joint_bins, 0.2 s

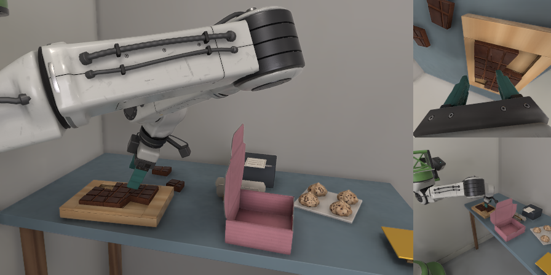R joints 63 103 -108 125 94 -37 -55, 815 2 84, 22 46 -86, -88 -29 -38, 61. Torso joints 333. Camera 65 -319 402, 95 17 -26, 18 -98 3

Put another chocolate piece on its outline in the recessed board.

118 133 119 120 98 123 102 165 128
